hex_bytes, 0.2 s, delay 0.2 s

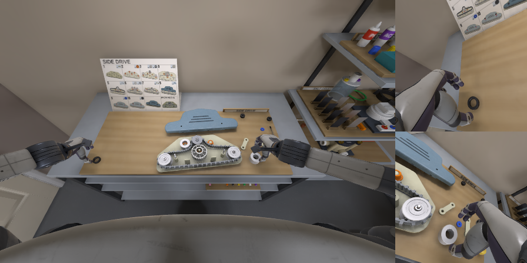R 280 582 305, 0 100 0, 9 0 100, 62, tips 15 8 124, 24 85 125, 6 85 125, -10 40 66, -22 39 60. L -493 596 300, 0 100 0, 41 0 -91, 62, tips 15 -9 124, 23 -86 126, 6 -86 126, -10 -40 66, -22 -39 60. Base. Head 0 54. Camera 675, 0 81 58, 100 0 0

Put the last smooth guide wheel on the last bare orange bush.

8008008008008008005C180080080080080080080080080080080080080080080080080080080080080058A800800800800800800800800800800800800800800800800800800800800
